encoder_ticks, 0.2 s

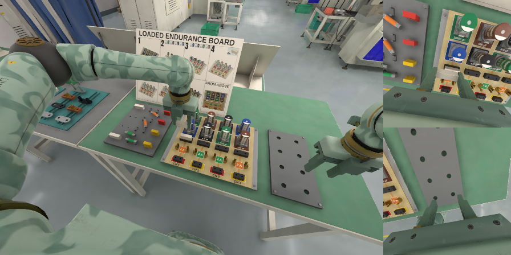R joints 80 62 -76 119 120 -114 94, 418 -284 103, 0 0 -100, 0 -100 0, 49. L joints 102 37 -103 102 120 -95 93, 482 165 92, 0 1 -100, 0 -100 -1, 47. Torso joints 324. Base. Head 17 50. Camera 145 23 496, 62 19 -76, 29 -96 0
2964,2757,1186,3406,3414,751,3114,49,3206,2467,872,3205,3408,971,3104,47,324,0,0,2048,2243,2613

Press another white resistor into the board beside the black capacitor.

2963,2758,1187,3406,3414,751,3113,49,3199,2376,870,3187,3401,989,3169,37,324,0,0,2048,2243,2613
